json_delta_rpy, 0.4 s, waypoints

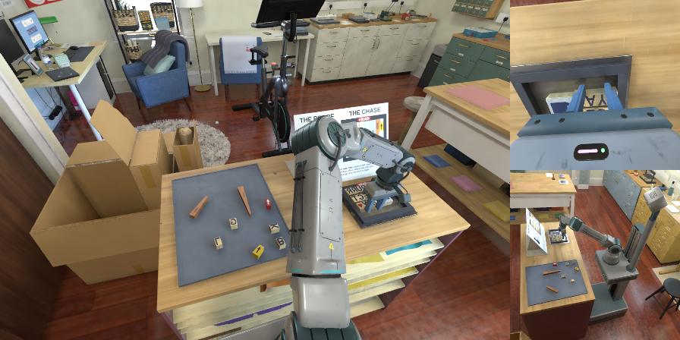R 419 -446 37, 0 1 -100, 1 100 1, 36. Base. Camera 4 126 720, 72 -21 -67, -29 -96 0

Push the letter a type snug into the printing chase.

{"arm": {"position": {"x": 0.2, "y": 0.3, "z": 2.2}, "rotation": {"roll": -0.1, "pitch": -0.1, "yaw": 0.1}}}
